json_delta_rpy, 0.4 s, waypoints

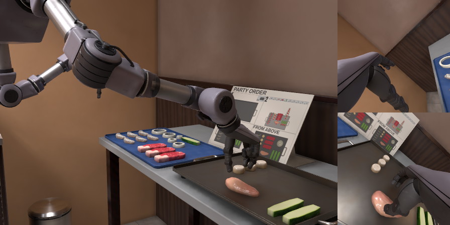R 415 -640 942, 0 0 -100, 99 -17 0, 55, tips 15 11 124, 24 82 125, 5 82 125, -11 40 66, -27 38 59. L 513 234 1087, 39 28 -88, -86 -23 -45, 96, tips 15 12 123, 26 -105 124, 5 -106 125, -16 -106 122, -40 -102 103. Base. Camera -363 -1184 1261, 67 73 -17, 74 -67 0

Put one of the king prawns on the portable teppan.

{"right": {"position": {"x": 0.5, "y": 2.8, "z": -1.1}, "rotation": {"roll": 0.1, "pitch": 0.0, "yaw": 0.0}, "thumb": {"thumb_x": 0.1, "thumb_y": -0.1, "thumb_z": 0.0}, "index": {"index_x": -0.4, "index_y": 0.2, "index_z": 0.0}, "middle": {"middle_x": 0.0, "middle_y": -0.1, "middle_z": 0.0}, "ring": {"ring_x": -0.2, "ring_y": 0.0, "ring_z": 0.1}, "little": {"little_x": -0.1, "little_y": 0.0, "little_z": 0.1}}, "left": {"position": {"x": 0.4, "y": 2.5, "z": 0.6}, "rotation": {"roll": 0.1, "pitch": 0.0, "yaw": 0.0}, "thumb": {"thumb_x": -0.1, "thumb_y": 0.0, "thumb_z": 0.0}}, "base": {"forward": -1.2, "left": 50.5, "turn_left": 9.5}}
